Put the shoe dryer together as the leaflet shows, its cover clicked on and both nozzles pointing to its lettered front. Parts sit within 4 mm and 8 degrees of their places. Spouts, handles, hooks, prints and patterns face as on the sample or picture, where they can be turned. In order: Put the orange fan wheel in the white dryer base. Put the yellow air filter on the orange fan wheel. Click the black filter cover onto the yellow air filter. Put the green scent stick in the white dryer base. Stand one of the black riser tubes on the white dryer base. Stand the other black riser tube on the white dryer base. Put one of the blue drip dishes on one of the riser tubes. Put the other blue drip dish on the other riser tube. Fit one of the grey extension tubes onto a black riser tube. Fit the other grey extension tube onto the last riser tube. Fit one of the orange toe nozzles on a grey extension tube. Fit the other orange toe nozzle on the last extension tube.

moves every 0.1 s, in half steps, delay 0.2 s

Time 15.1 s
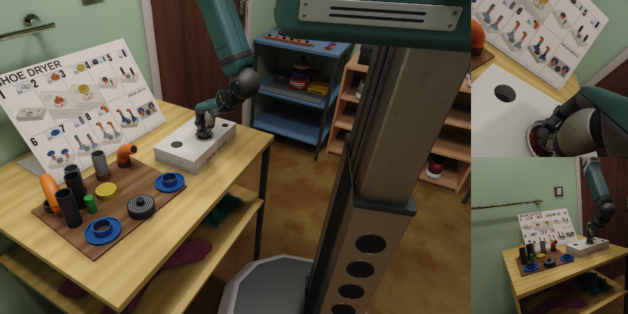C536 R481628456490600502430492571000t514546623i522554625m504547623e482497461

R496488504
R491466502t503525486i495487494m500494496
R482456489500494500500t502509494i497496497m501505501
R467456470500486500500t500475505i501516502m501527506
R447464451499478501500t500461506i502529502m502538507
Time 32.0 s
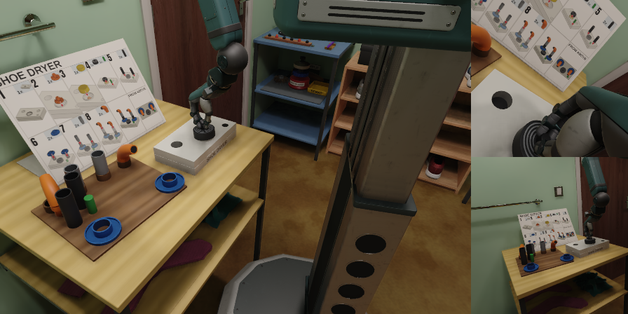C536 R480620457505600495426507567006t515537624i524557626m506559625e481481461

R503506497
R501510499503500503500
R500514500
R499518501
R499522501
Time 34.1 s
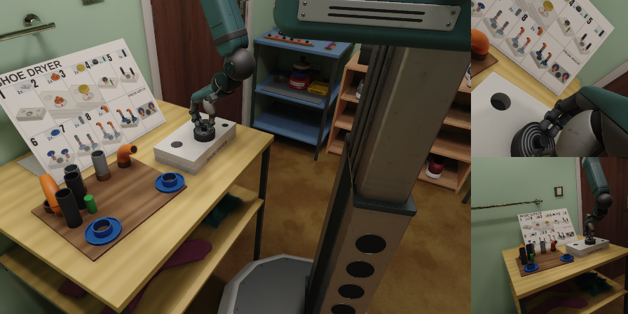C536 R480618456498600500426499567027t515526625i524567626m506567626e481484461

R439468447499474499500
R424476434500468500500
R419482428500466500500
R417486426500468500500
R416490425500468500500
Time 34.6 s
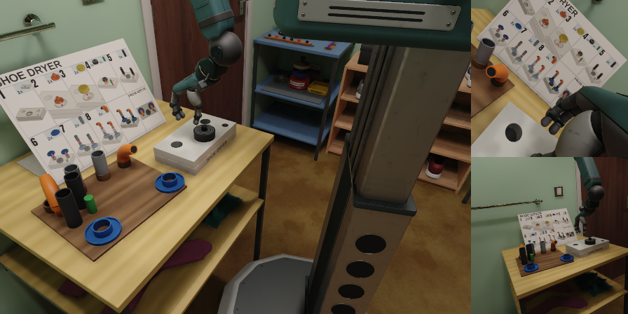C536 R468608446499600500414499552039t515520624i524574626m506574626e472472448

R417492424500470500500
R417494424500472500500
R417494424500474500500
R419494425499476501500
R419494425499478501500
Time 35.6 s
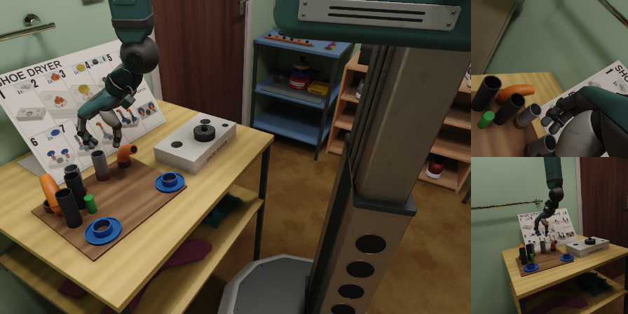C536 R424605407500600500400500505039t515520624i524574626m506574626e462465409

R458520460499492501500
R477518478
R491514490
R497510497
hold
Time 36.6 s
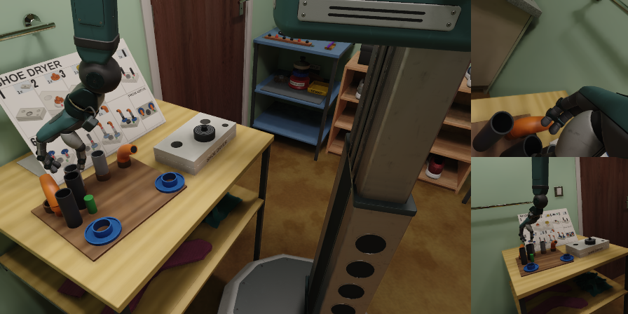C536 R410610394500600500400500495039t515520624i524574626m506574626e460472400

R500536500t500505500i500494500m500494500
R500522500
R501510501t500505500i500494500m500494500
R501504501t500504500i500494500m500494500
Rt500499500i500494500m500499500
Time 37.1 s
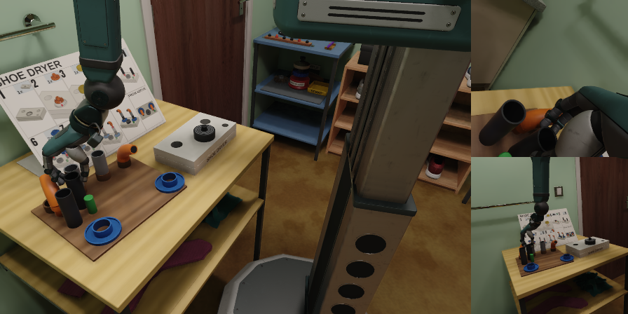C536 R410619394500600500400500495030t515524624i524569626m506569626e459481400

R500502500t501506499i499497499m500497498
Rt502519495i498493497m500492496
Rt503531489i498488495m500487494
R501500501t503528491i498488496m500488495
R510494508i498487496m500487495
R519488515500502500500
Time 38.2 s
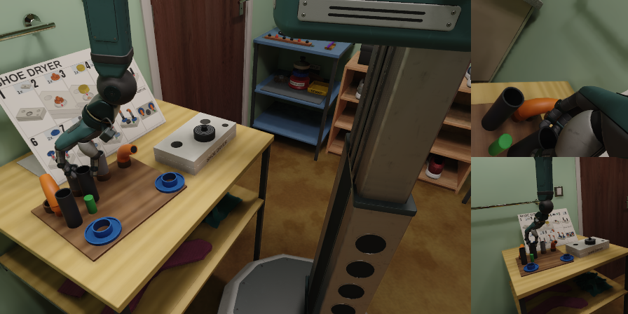C536 R417618399500600500400500498025t515526624i524566625m506567625e459479404

R503506503t502522493i498489497m500489496
Rt500507498i499496499m500496499
Rt500499500i500501500m500501500
Rt500497500i500503500m500503500
Rt500496500i500505500m500505500
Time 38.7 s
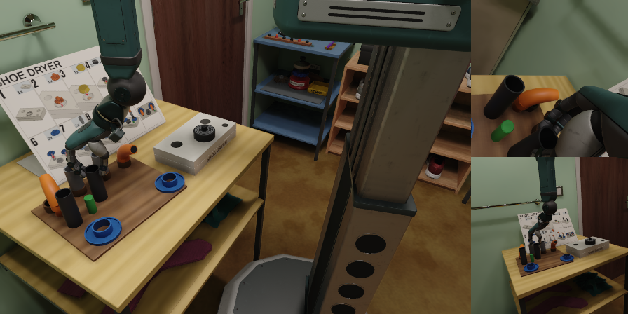C536 R419619401500600500400500500027t515525624i524566625m505567625e459480405

Rt500495500i500507500m501507500
Rm501505500
Ri500503500
hold
hold
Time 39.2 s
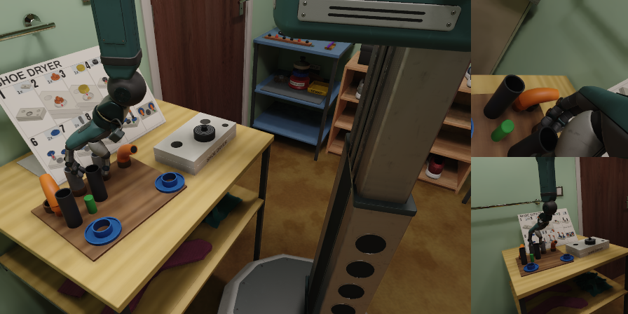C536 R419620401500600500400500500040t515519624i524574625m506575625e459480405

hold
R501482501
R501466499
R500470492497502500500
R500486482494504500500t500505500i500495500m500495500
R497508467489506499500
R496524457486510499500m500495500
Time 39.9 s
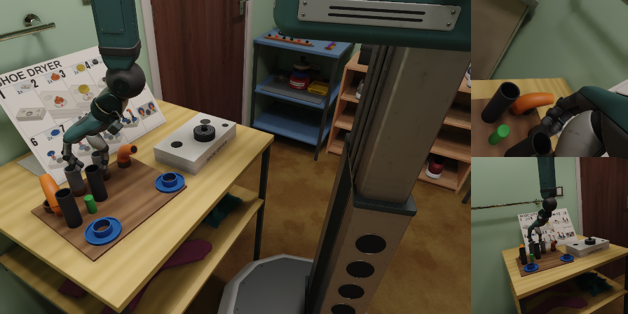C536 R419615400500600499400500500041t515519624i524574625m506575625e460475404

R498530459487510501500t500504500i500496500m500496500
R500528467490506501500i499499500m500499500
R501522480493504501500t501511498i499494499m500495498
R499514490t500502500i500499500m500498500
R499508496t501508498i500495499m500495499
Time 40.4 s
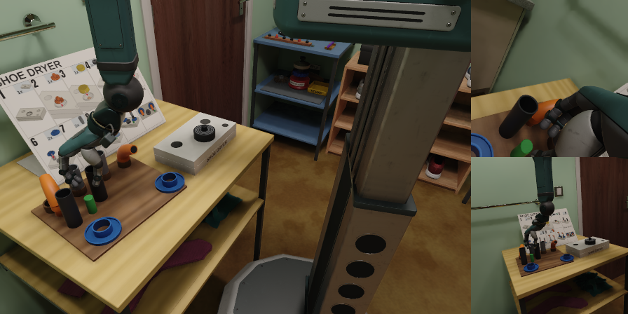C536 R418620390499599489400500507028t515525624i524568625m506568625e460481399

Rt500496501i500502501m500502501
hold
hold
R501514501
R501530501
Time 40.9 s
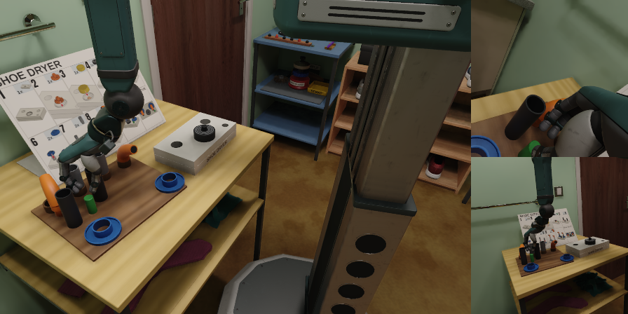C536 R418622389499599488400500508024t516528624i524567626m506567625e460483398

R500536500
R499530501t500505500i500494500m500495500
R501520501
R501510501i500493499m500495500
Rt500504500i500493499m500495500
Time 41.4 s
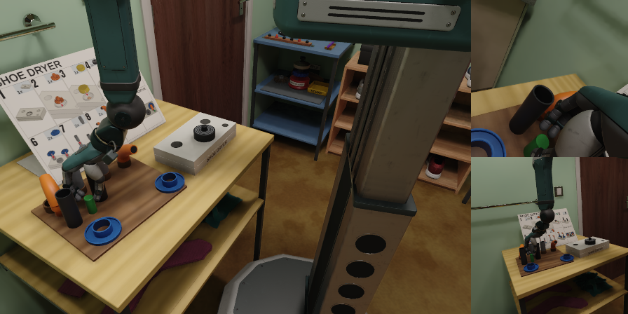C536 R418628389499599488400500508024t516528624i524566626m506567625e460489398

Rt500499500i500499500m500495500
Rm500495500
Rt500505499i499498499m500499499
Rt500511497i499495498m500499498
R500496500t500508498i500497499m500500499
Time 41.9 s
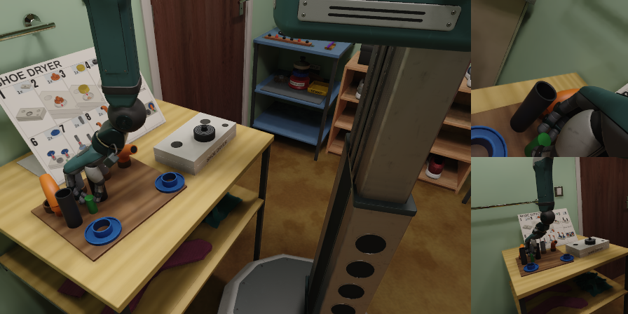C536 R418630389499599488400500508016t516529625i524561626m506559626e460491398

R500476500t500508498i500497499m500498499
R500450500t501508498i499496499m500496499
R500424500i499495499m500496498
R501408501
R511408512499504499500t501509497i499494498m500496498
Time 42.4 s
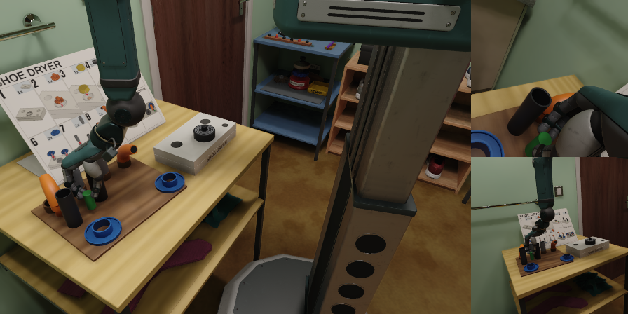C536 R418622389499599488400500508014t515532624i524561625m506561625e460481398

R521420524500506497500t501511497m500495498
R538448542500510497500t501512497i499493498
R550476558499512496500m499494498
R562492571500516494500
R570500580500520494500
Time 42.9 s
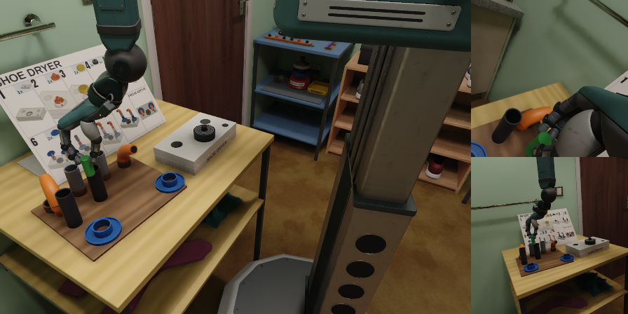C536 R423603394499599487401501512013t515532624i524560625m507561625e462464401

R572504583500522494500t501511497i499494498m500495498
R572504583500524494500t502513496
R572504586500526494500i499493498
R572504586499528496500
R574504584499528496500t501512496
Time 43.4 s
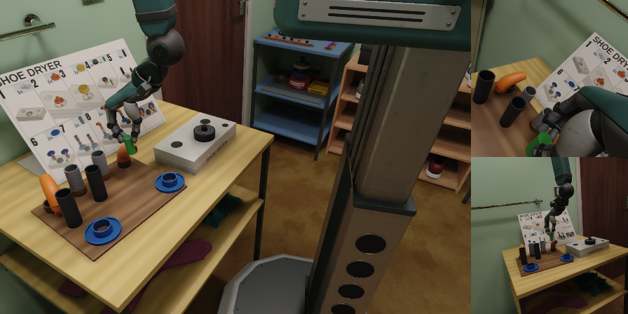C536 R443603416501599487406506533013t516532624i524560626m506560625e464462421

R575504586500530494500
R574504587500532494500
R575504586499534496500
R575504586499534496500
R575504586497534494500
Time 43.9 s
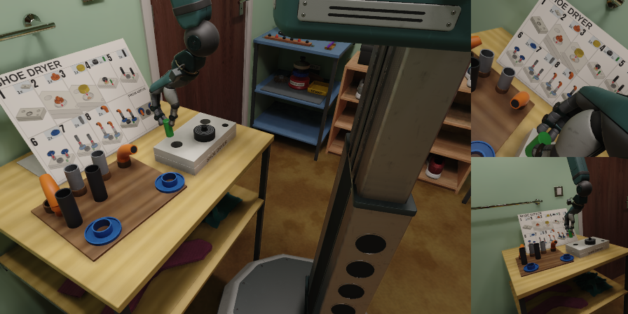C536 R461604436501599485417509555013t516532624i524560626m506560625e469463439

R574502584497536494500
R574502584499536496500
R574506584499536496500
R572512583497536497500
R566524573497532497500
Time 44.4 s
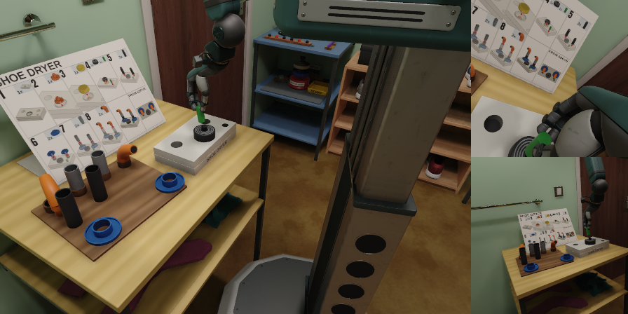C536 R482605460500598482443514581013t516532624i524560626m506560625e488464466

R554536559497524497500
R535540536500514497500
R517538519501506499500
R507530507t501510497m500496498
R504518502t501508498i498495498m500497499
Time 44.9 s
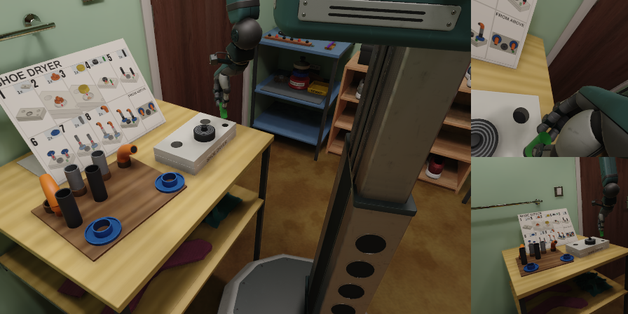C536 R494612474497598480462517591013t516532624i524560626m506560625e500470476

R503508500500500500500
R500502500
hold
hold
R499506501501498499500
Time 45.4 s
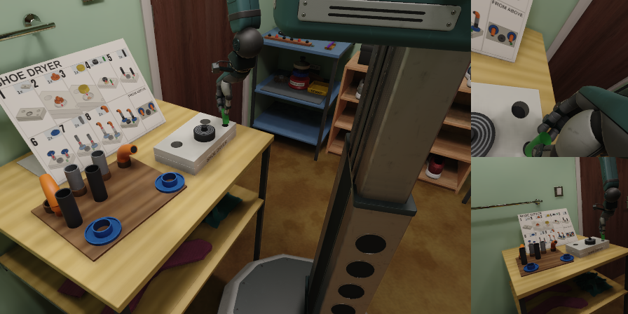C536 R495616475498598480463517591014t516532624i523560625m506560625e500474477

R499512501503496500500
R499512501
R500508500
R498504504
R497502506
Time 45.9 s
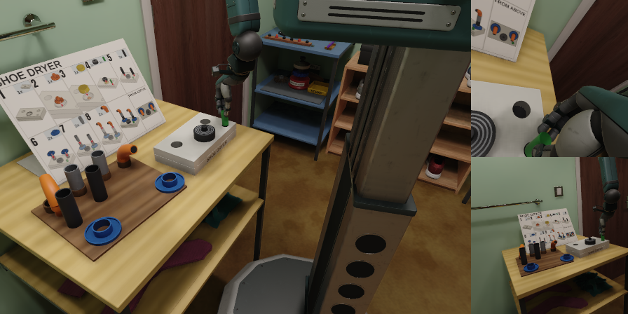C536 R495619475498598482461516591014t516532624i523560625m506560625e500477477

R499502501506500503500
R502502496511500506500
R505504493512500508500
R506506492514500509500
R506508492514500509500
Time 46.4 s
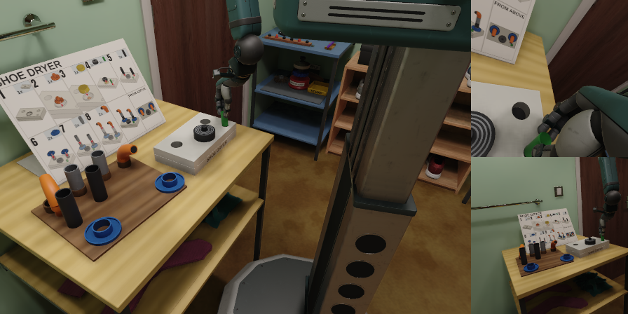C536 R495619475495599486461511591014t516532624i523560625m506560625e500479477

R506512492512500508500
R503518494
R500520497503500503500
R500518500
R500512500
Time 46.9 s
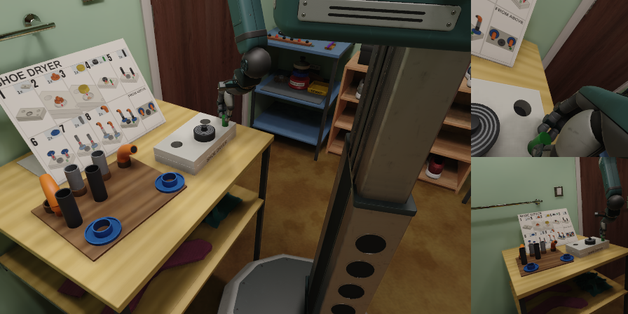C536 R496623474489599496461499592014t516532624i523560625m506560625e500489477

R500506500500500500500
hold
Rt501510497i499494498m500496498
hold
Rt500508498i499496499m500497499
Rt500502500i500499500m500499500
Rt500499500i500501500m500501500
Rt500497500i500503500m500503500
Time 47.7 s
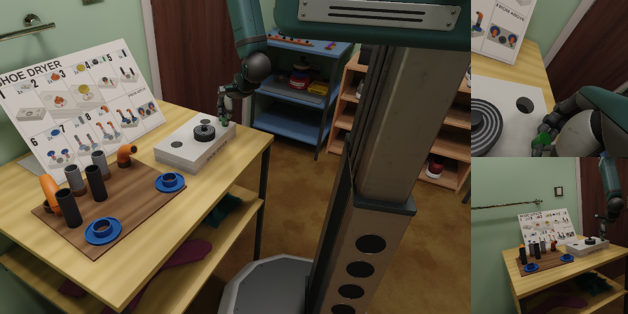C536 R496625474489599496461499592013t516532624i523560625m506560625e500490477

Rt500495500i500505500m500506500
Rt500495500i500507500m500507500
Rt500498500i500505500m500504500
Ri500502500
hold
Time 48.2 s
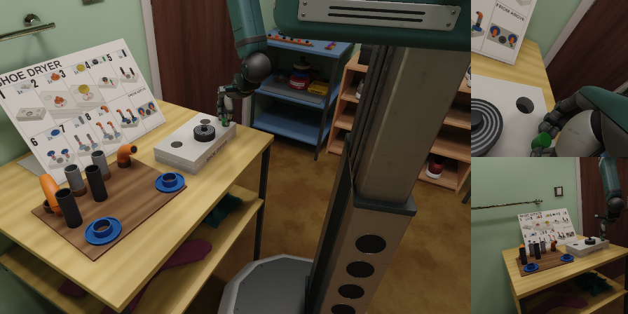C536 R496625474489599496461499592024t515526624i524565626m506566625e500491477

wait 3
R499478499
R495458494500496500500t500494500i500506500m500506500
R480456475500488500500t500493500i500507500m500507500
R463464456500480497500
R446472441500470497500
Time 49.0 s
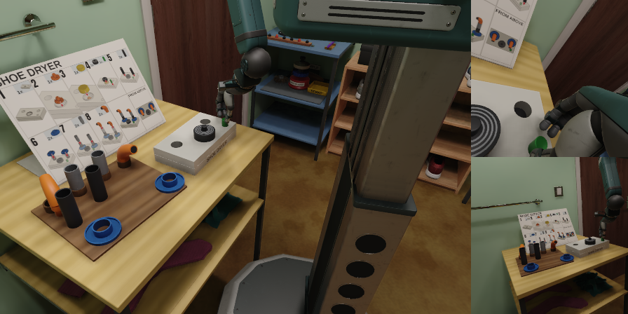C536 R495619473489599496459499591031t515524624i524570626m507570625e497484476

R437478433501466499500
R436482429501464499500
R434484427501464499500
R433486426501464499500
R432488424501464499500
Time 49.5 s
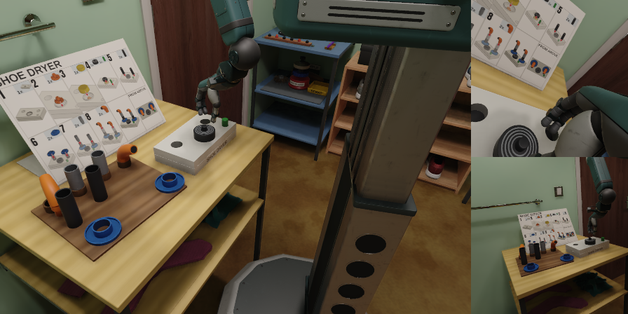C536 R482613459492600495437499578040t515520624i524574626m507574625e483479464

R430490423501462499500
R430490420501462499500
R429490419501464499500
R426490416501464499500
R426490416501466499500
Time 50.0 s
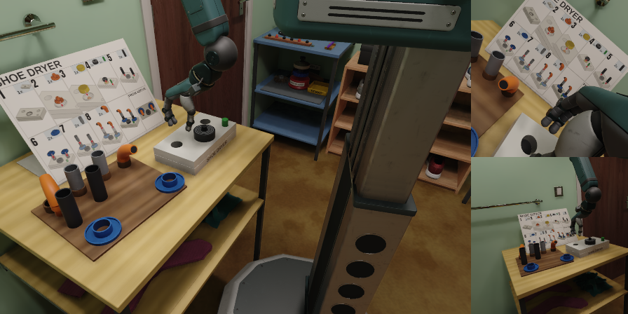C536 R464610439496600495414499551040t515520624i524574626m507574625e468474442

R425490414501468499500
R426492413501468499500
R426492413503470500500
R426492413503472500500
R425492414503474500500
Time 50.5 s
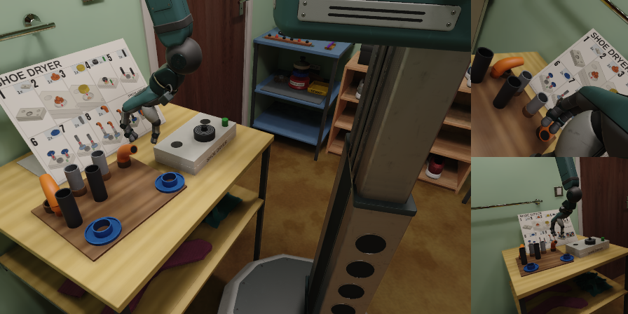C536 R444607417499600496402500522040t515519624i524574626m507574625e462467419

R426494416503476500500
R428498414503476500500
R429502416503478500500
R433506420501480501500
R447512435501486501500
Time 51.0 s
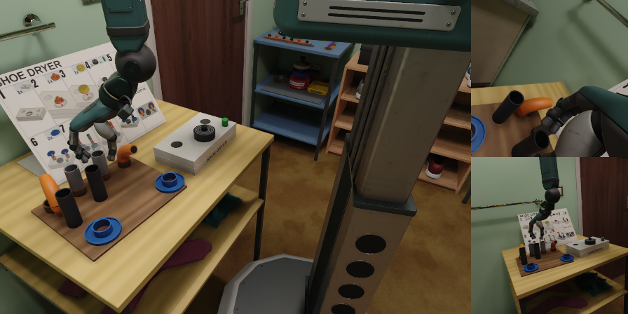C536 R422606393500600499400500495040t515519624i524574626m507574625e461466398

R461516451500490500500
R477516472500494500500
R489512488
R499508496
hold
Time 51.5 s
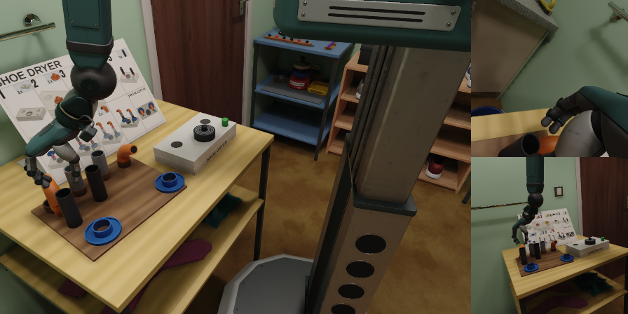C536 R412609380501600500401501484040t515519624i524574626m507574625e461471392

R500500500
hold
R500502500
R500518500
R499534499
R500540500
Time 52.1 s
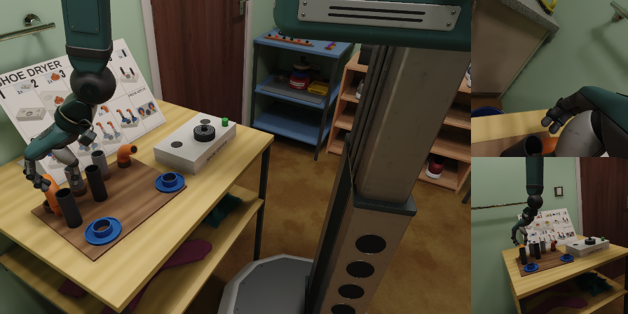C536 R411611379500600500401500484040t515519624i524574626m507574625e461473391

R500536500t500506500i500494500m500495500
R500524500
R500512500i500494500m500495500
Rt500504500i500494500m500495500
Rt500499500i500499500m500498500
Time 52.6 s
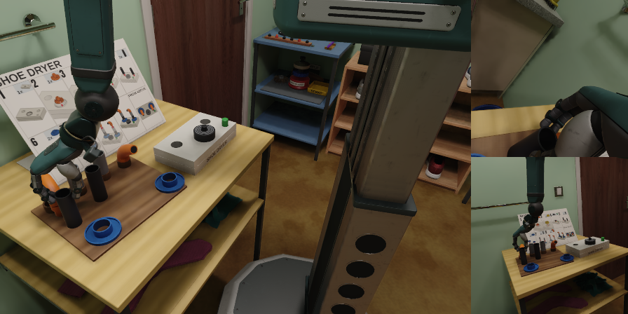C536 R411619379500600500401500484031t515524624i524569626m507570625e460481391

Rt501511497i499494498m500496498
Rt502524492i499489496m499491496
Rt503533488i498485495m499487494
R500496500t503531489m499487495
R500476500i498484495m500486495
R501452501
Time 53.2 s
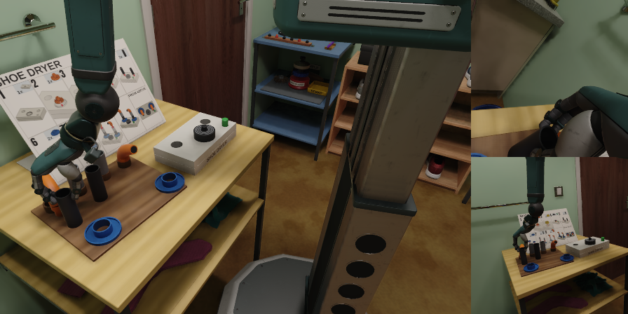C536 R411619379500600500401500484025t515527624i524567625m506568625e460481391

R501426504
R507410510
R516410526500504497500
R526422544500508497500
R538446563500514497500
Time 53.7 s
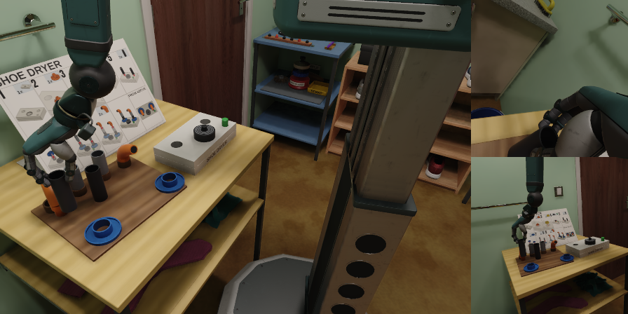C536 R412602381500600500401500485025t515527624i525566625m506568625e463462393

R549470577500516494500
R555488588502518493500
R556498592500520494500
R556504592500522494500
R555504593500524494500
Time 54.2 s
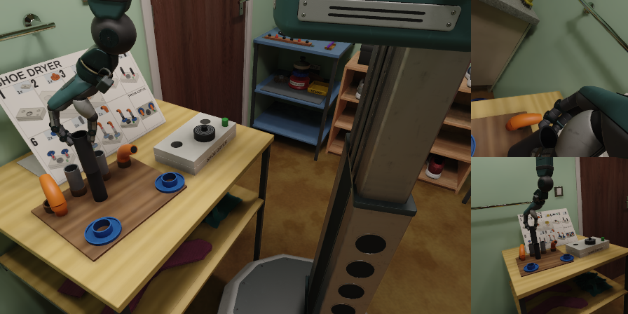C536 R424592400504600500400504499025t515527624i525566625m506568625e466451406

R556502595499524493500
R559502595499526493500
R559504595500526494500
R558504596500528494500
R558504596499528496500
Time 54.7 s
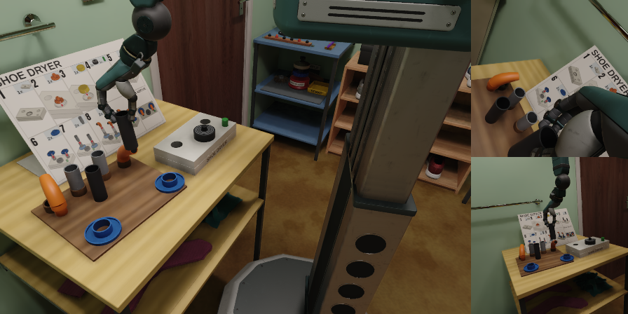C536 R438593421508600498402509519025t515527624i525566625m506568625e468450420

R559502595499530496500
R559504595497530494500
R559506595497530494500
R559508595497530494500
R560510596497530494500
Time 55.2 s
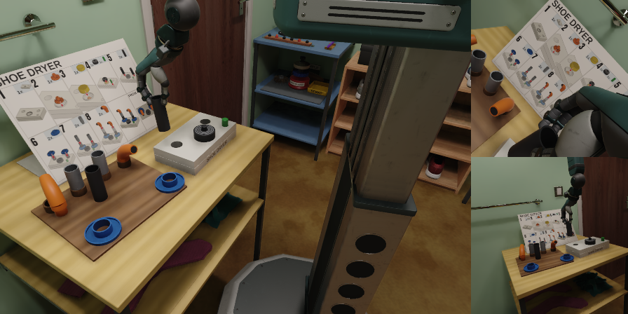C536 R454594446512599493412513545025t515527624i525566625m506568625e475450440

R559514595499530496500
R559518592497530497500
R555524585497526497500
R549530575497522497500t504530489i496484495
R536532554499516499500
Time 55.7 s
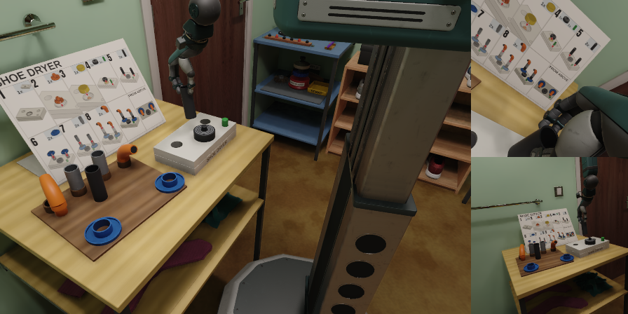C536 R469597470513598487428518567025t515527624i525566625m506568625e486452459

R522530534499510499500
R512522516
R505514506
R503506503
hold
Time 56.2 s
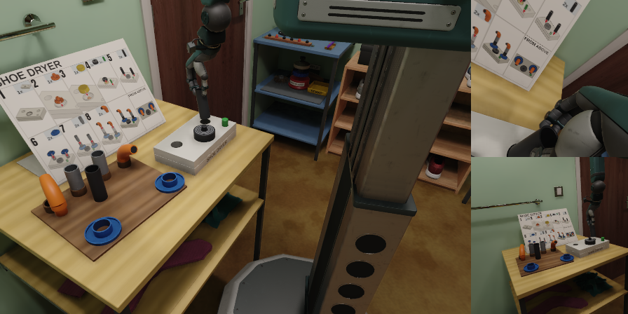C536 R477605482513598483438521576025t516527624i523567625m506568625e493460468

hold
hold
R501508499501500501500
R501516499
R500514500
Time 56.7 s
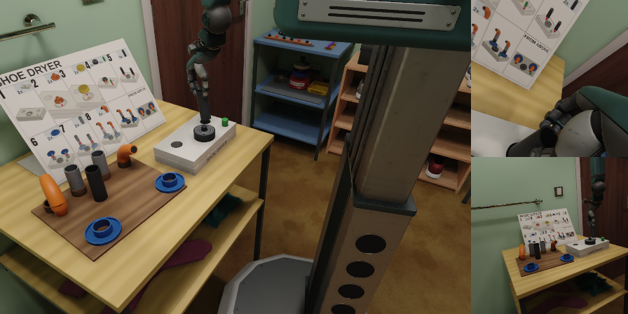C536 R477606482513598484438521576025t516527624i523567625m506568625e493460469

R499508501
R497502503501500501500
R494500505
R499502501504500504500
R504504496510500508500
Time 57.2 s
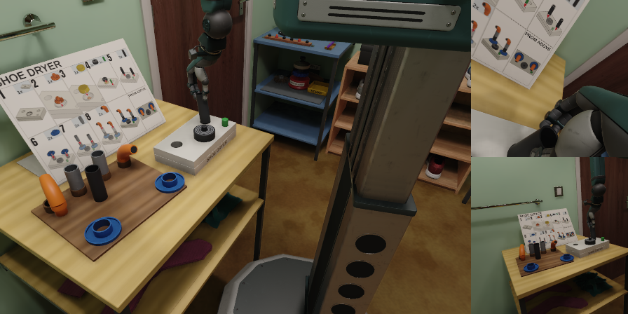C536 R477608482512598485438520576025t516527624i523567625m506568625e492463469

R509504489514500512500
R512506486515500513500
R512506484515500513500
R513508485515500513500
R509512489511500509500
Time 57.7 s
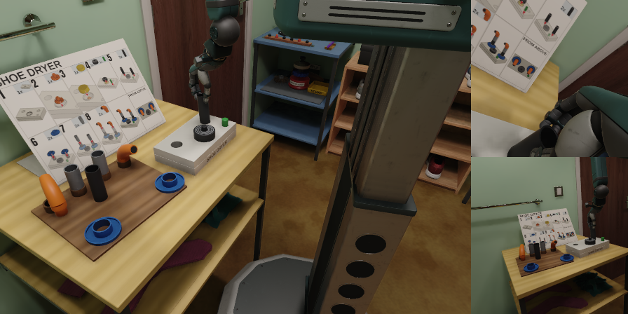C536 R478609480503600496437505578025t516527624i523567625m506568625e492468470

R504516496
R501522499
R500524500
R500526500
R500524500
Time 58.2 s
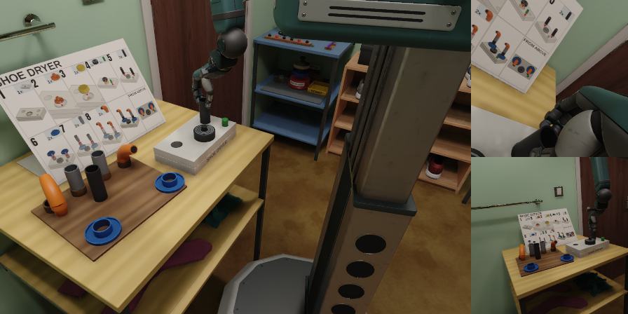C536 R479614479499600501437499578025t516527624i523567625m506568625e491475471

R501520499
R500524500
hold
hold
R501514499t502524492i499489497m500490497
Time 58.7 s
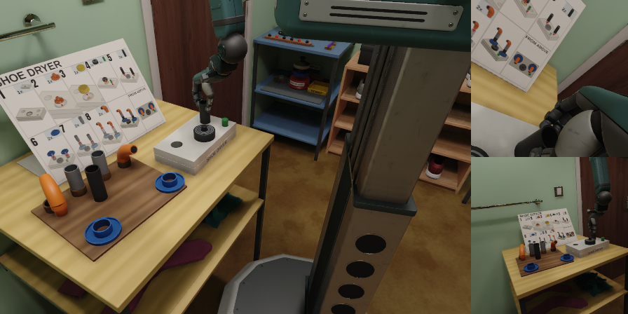C536 R479615479498600501437498578025t516526624i523566625m506567624e491477471

R501508499t500508498i500496499m500496499
R501504499t500499500i500501500m500501500
R501498499t500497500i499503500m500503500
R501498499t500496500i499505500m500505500
Rt500494500i500507500m500507501
Rt499495500i500506500m500507501
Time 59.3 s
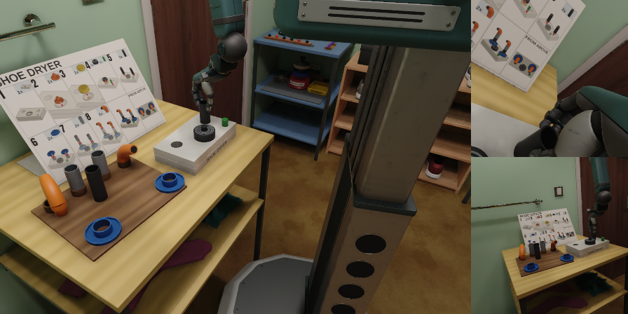C536 R479615479499600501437498578029t516524624i524568625m506569624e491476471

Rt499498500i501503500m500502501
R500496500
R500478500
R497460497
R487456482500494500500
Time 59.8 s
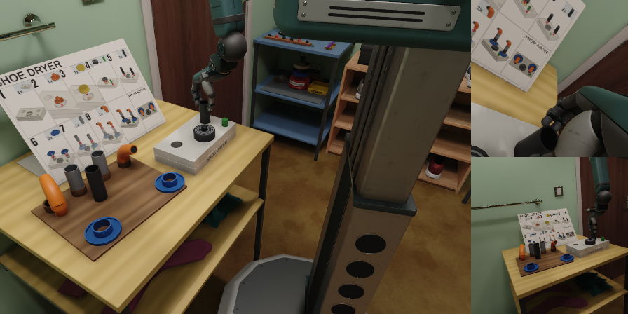C536 R479614479499600501437499578041t515519624i524574625m506575625e491475471

R473464465500488500500
R456474445499480499500
R444480429499474499500
R437486419500470500500
R436492415500468500500
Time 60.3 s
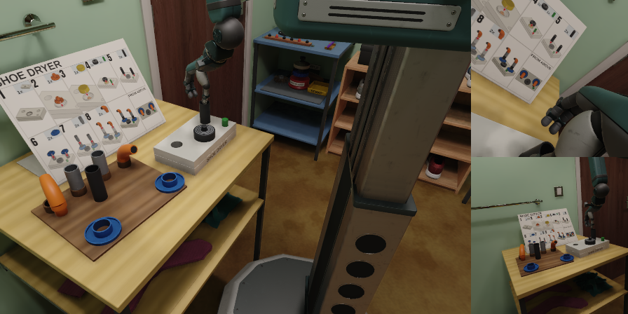C536 R474605472499600500431499572040t515519624i524574625m506574625e487466465

R433496415500468500500
R433498415500470500500
R433500415499470501500
R433500415499472501500
R435500413499472499500
